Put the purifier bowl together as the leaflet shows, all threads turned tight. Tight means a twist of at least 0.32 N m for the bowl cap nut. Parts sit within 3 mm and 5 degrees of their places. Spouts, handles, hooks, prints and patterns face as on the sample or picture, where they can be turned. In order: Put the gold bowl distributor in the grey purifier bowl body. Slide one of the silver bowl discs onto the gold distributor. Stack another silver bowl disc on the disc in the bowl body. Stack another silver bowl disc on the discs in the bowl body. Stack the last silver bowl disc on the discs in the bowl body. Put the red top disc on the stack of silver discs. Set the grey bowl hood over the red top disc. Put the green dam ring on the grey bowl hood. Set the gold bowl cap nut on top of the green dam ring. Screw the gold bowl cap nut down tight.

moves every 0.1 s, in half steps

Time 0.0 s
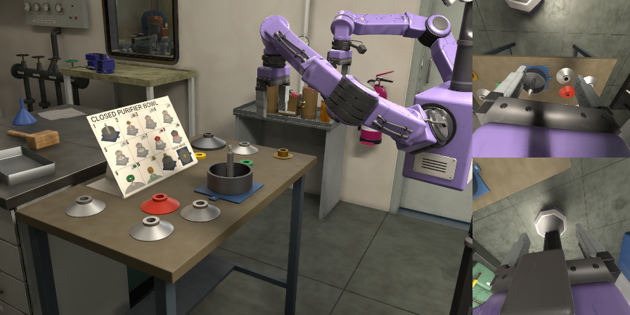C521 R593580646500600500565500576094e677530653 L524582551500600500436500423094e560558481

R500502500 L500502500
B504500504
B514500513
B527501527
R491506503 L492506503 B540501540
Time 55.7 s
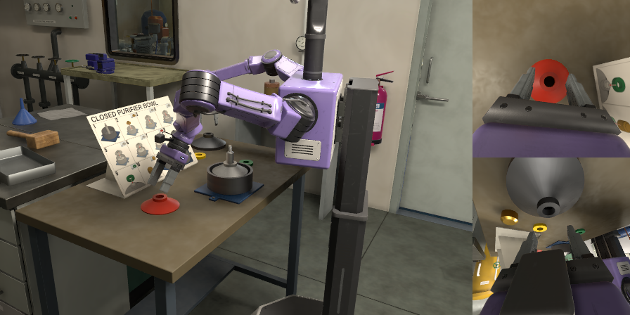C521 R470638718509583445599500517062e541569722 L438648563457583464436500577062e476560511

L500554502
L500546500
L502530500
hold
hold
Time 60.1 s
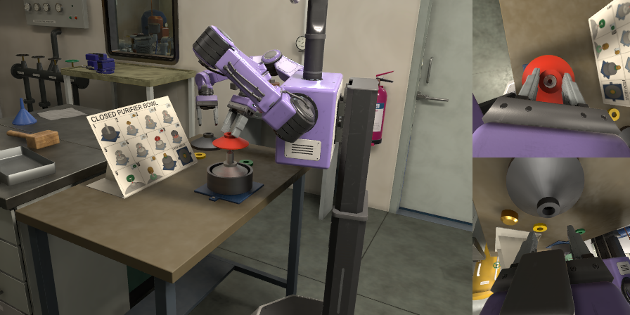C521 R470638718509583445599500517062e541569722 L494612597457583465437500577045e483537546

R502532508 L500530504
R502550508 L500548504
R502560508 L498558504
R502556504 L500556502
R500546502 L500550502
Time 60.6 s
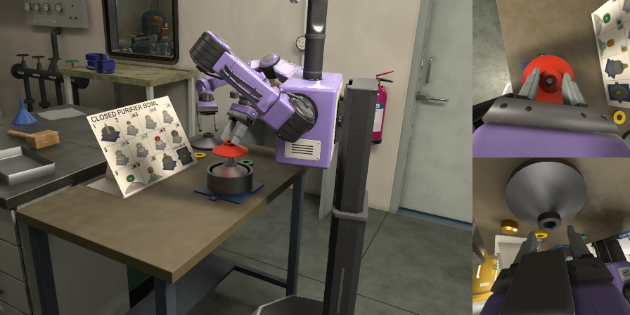C521 R471646720510583445598500517062e539573722 L493620598457583465437500577045e480541550

R500530500502500500500 L502540500
L502532500
L500526500
L500526500
L500534500
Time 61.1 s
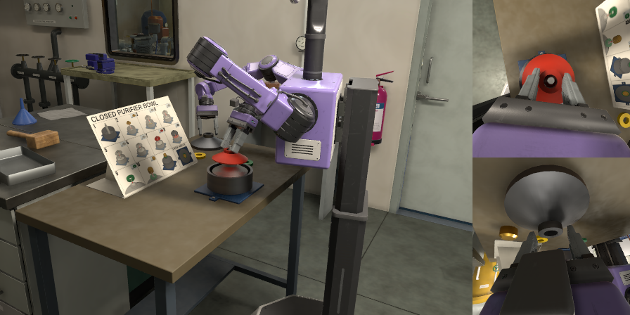C521 R471650720510583445598500517062e538575721 L493627598457583465437500577045e478544553

L500542500
L500544502
L502540502
L502528502
L502516502
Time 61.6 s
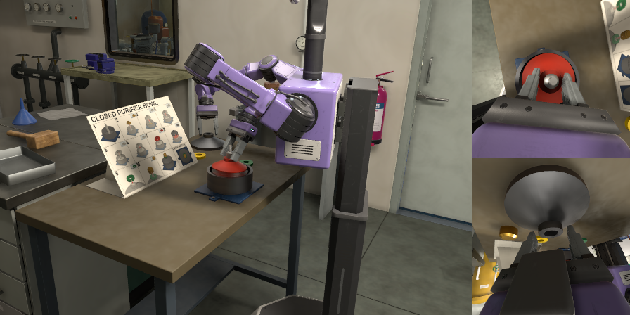C521 R471650720510583445598500517062e538575721 L493634598457583464437500577045e476549556

hold
hold
hold
L500502500
hold
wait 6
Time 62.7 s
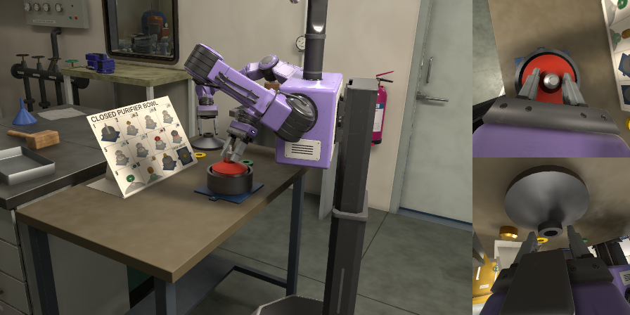C521 R471650720510583445598500517062e538575721 L493635598457583465437500577045e476549556

R500502500500500500463 L500502500500500500517
hold
hold
hold
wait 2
R500480500 L500478500500500502500
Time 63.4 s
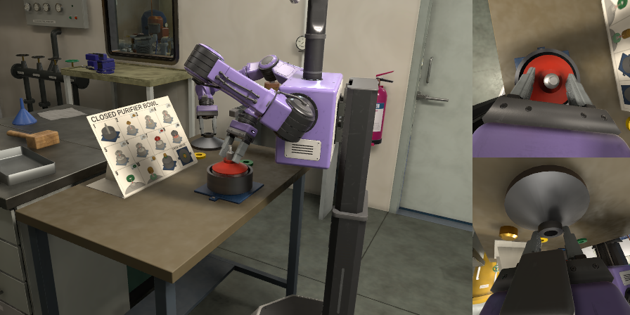C521 R471650720510583445598500517046e538575721 L493635598457583465437500577062e476549556

R500454500 L500452500500498502500
R500416500 L502422500498498504500
R502390496500498500500 L502404498498496504500
R503378488 L492406492498496502500
R503382472498496500500 L477420481498494502500
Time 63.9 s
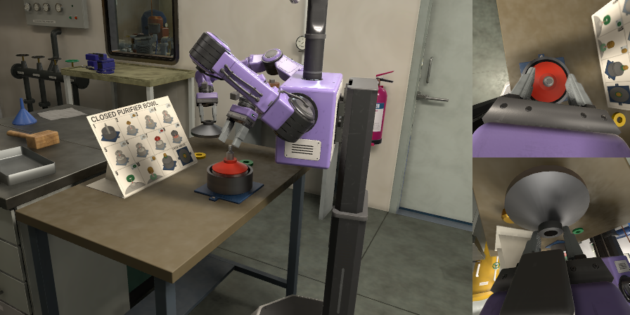C521 R471633719510583446598500518046e541568722 L493619598456582463435499576062e480541551

R507398448498496500500 L448442465498494502500
R510416422498494500500 L422458450498492502500
R513436395500492500500 L399472435500492500500
R516450375500492500500 L386482422500490500500
R519462363500490500500e524470497 L380492414500490500500
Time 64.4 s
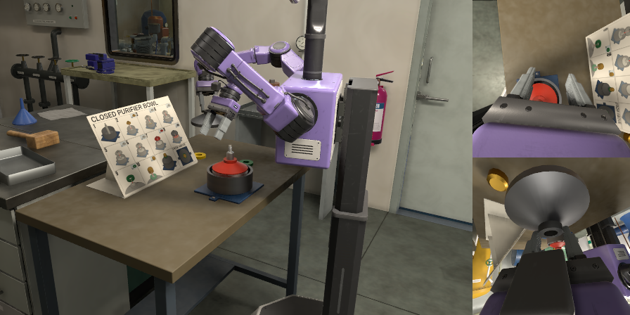C521 R473618702512583446597500522046e548560722 L476611587458582460431500572062e483537534

R523466357498490500500 L380500408500490500500
R525468357498488500500 L383504404500490500500
R527468359498488500500 L385508400502490500500
R527466359500488500500 L387508396502490500500
R529462359500488500500 L389508394502492500500
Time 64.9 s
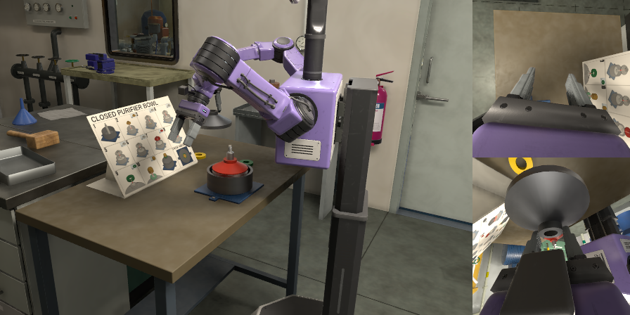C521 R478612674517583447595500530046e550555721 L453612568462583459426500567062e486541514

R529462359500488500500 L389504394500494500500
R531460361498488500500 L393502397500494500500
R531464361498488500500e472466469 L406502411
R533466361498488500500e468464462 L426502426
R533468361498488500500 L452502452
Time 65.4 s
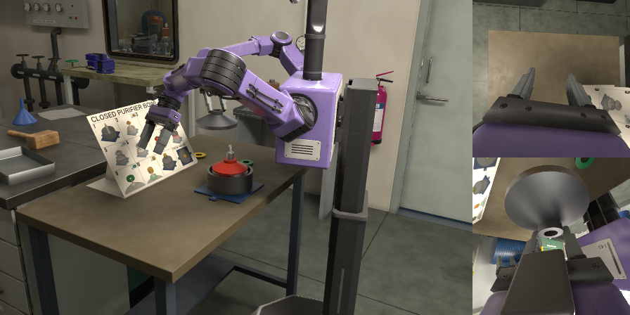C521 R483605650520583448593500537046e546549716 L435612552464583458424500565062e490547501

R535472360498488500500
R535476360500488500500 L491502490
R537480360500488500500
R537486360498490500500
R537490358498490498500e447472431
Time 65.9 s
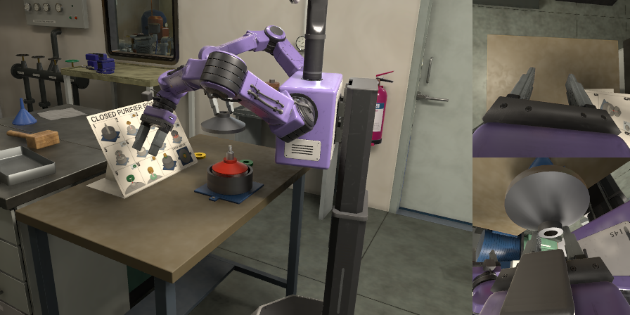C521 R490600619525583450589500545046e537544706 L432612549463583458424500565062e490548500

R535496362498492498500e448474427
R532504373498492500500e450478427
R525518401498494500500
R517532435
R510538464
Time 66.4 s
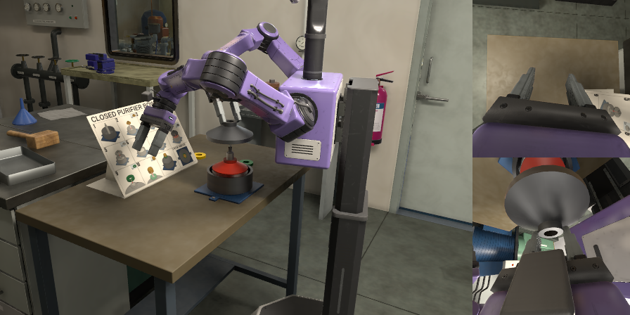C521 R496603599527583451587500549046e528540694 L432612548463583458424500565062e490547500

R503536484
R500524494
hold
R500504500
hold
hold
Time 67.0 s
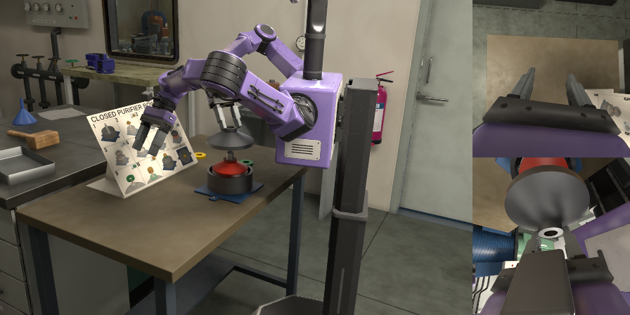C521 R496607597527583451587500549046e526542692 L432612549463583458424500565062e490547500

hold
R500520500
R502542500
R502568500
R502582500e476524493
R502582502e476524491
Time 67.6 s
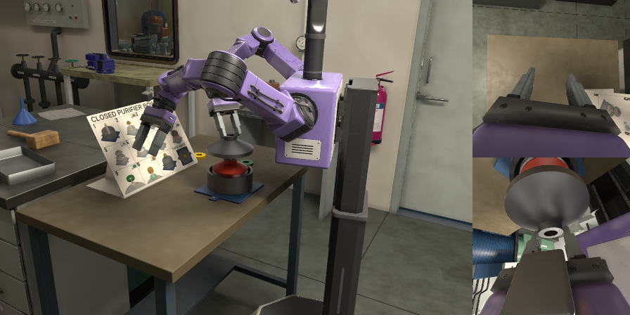C521 R496616597527583451587500549046e523545692 L432612549463583458424500565062e490547500

R502570502
R500552502
R500536500
R502528500
R502524500
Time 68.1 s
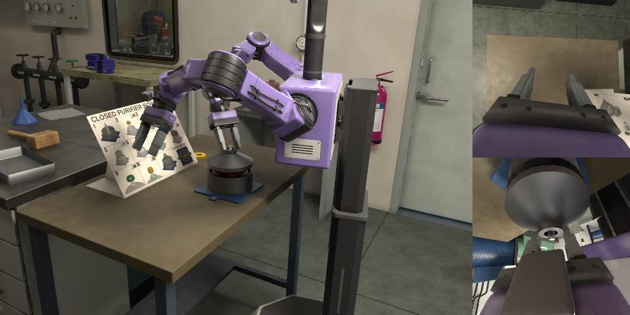C521 R496626597528583451587500549046e519548691 L432612549463583458424500565062e490547500

R502526500
R502528500
R500522500
R500512502
R500504502
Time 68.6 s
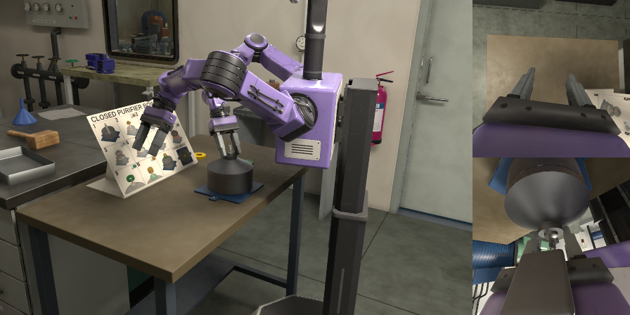C521 R496631597527583451587500549046e518551691 L432612549463583458424500565062e490547500

hold
hold
R502504500500500500525
hold
hold
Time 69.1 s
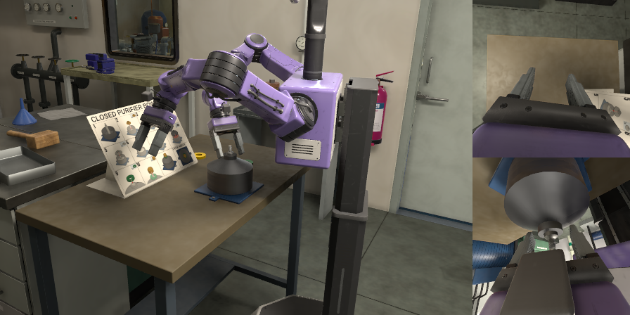C521 R496631597527583451587500549071e518551691 L432612549463583458424500565062e490547500

hold
R500490500
R500466500498498498500
R500442502e520478507
R500426504496496498500e526472509
R505428518e531474520
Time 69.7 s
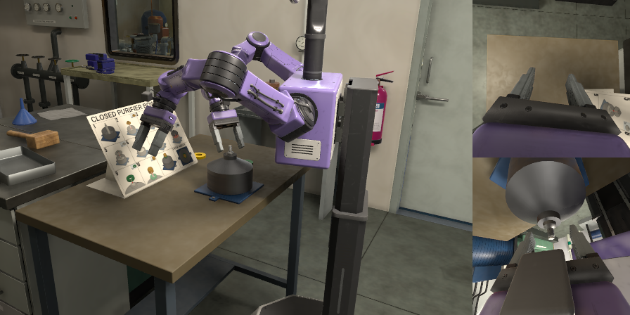C521 R496624598528582450587500550071e520548692 L432612549463583458424500565062e490547500

R510442541496494498500e538484538
R518462573
R525484603498492498500
R532502626498492498500
R539512636500490498500e586520588
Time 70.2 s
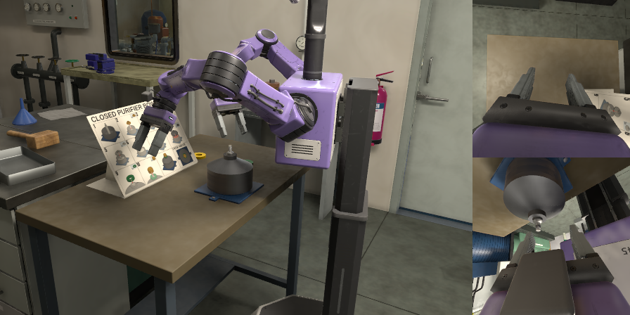C521 R499616609531581450585500552071e530547704 L432612548463583458424500565062e490547500

R541520640500490500500e594522585
R543526640502490500500e598524577
R543530640502490500500e599530569
R541534642504490500500e597534561
R537540636504490500500
